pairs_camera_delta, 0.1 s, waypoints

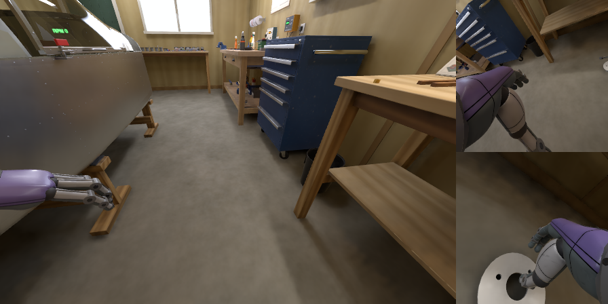R 388 710 470, 7 82 56, 100 -4 -6, 54, tips 15 12 124, 24 82 125, 6 81 125, -10 40 66. L -268 126 236, 0 83 56, -71 40 -58, 96, tips 15 26 115, 22 -118 116, 4 -119 117, -12 -120 113. Base. Head 0 34. Camera 907, 0 -83 -56

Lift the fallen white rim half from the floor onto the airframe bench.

R: position x=+0 y=+8 z=+5 rotation rx=+0.0 ry=+0.0 rz=+0.1 grip=+1 thumb thumb_x=-1 thumb_y=-1 thumb_z=+0 index index_x=+0 index_y=+0 index_z=+0 middle middle_x=+0 middle_y=+0 middle_z=+0 ring ring_x=+0 ring_y=+0 ring_z=+0 | L: rotation rx=-0.4 ry=+0.0 rz=-0.3 thumb thumb_x=-1 thumb_y=+1 thumb_z=-1 index index_x=+0 index_y=+0 index_z=+0 | base forward=+0 left=-1 turn_left=+0.0 | head pan=-0.4 tilt=+0.0
